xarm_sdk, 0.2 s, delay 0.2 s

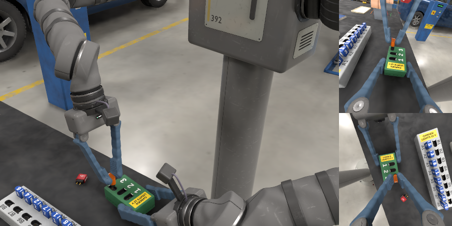R 520 15 73, 0 26 -97, 100 2 1, 10. L 500 81 24, 2 -89 -46, -100 -3 0, 59. Camera 809 483 560, -60 -60 -53, -71 71 0
right.set_servo_cartesian([520.3, 14.9, 72.8, 179.7, -15.1, 91.0])
right.set_gripper_position(70)
left.set_servo_cartesian([500.3, 80.8, 24.3, 179.8, -62.4, -88.3])
left.set_gripper_position(403)

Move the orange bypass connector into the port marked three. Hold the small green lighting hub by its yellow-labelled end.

right.set_servo_cartesian([520.0, 15.0, 69.7, 179.6, -15.1, 91.3])
right.set_gripper_position(2)
left.set_servo_cartesian([499.2, 81.3, 19.5, 179.9, -62.2, -88.5])
left.set_gripper_position(336)
